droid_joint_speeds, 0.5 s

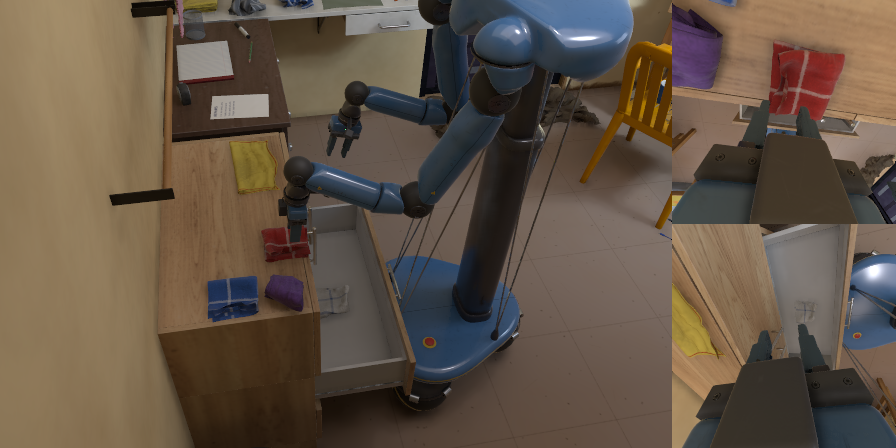R joints 9 -22 130 3 -93 81, 353 -249 853, 27 0 -96, -96 -1 -27, 40. L joints -11 17 96 1 -108 11, 539 123 888, 9 -4 -100, 0 -100 4, 40. Torso joints 691. Base. Camera 643 1333 2124, -13 -70 -71, -98 17 1

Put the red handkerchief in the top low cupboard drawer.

[0.00, 0.00, 0.00, 0.00, 0.00, 0.00, 0.58, -0.13, -0.17, 0.20, -0.23, 0.13, -0.49, 0.34, 0.000, 0.000, 0.000, 0.000]
